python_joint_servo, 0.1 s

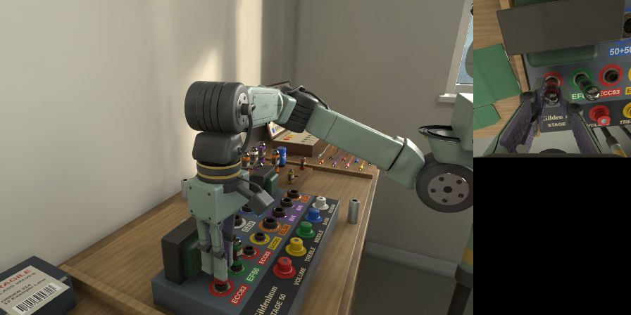R joints 0 111 -81 94 -69 97 -76, 552 393 123, 1 0 -100, -13 -99 -1, 19. Torso joints 608. Base. Camera 339 728 432, 45 -83 -32, -88 -47 -1
arm.servo_j([-0.002, 1.936, -1.415, 1.637, -1.203, 1.690, -1.320])
arm.gripper.move(0.019)
torso.move(0.608)
base.move(0.000, 0.000, 0.000)

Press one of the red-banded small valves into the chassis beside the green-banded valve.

arm.servo_j([-0.004, 1.942, -1.414, 1.631, -1.196, 1.701, -1.322])
arm.gripper.move(0.000)
torso.move(0.607)
